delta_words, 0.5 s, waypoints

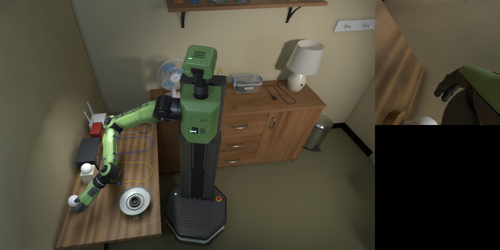R -518 1011 539, -72 67 17, -24 -2 -97, 72, tips 15 3 125, 24 90 125, 6 90 125, -10 40 66. Base. Camera 1120, 0 68 73, 100 0 0

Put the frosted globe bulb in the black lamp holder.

R left 18 up 13 away 6 tipaway 1 cw 9 tipleft 1t500500500i500500500m500500500r500500499 B500500500
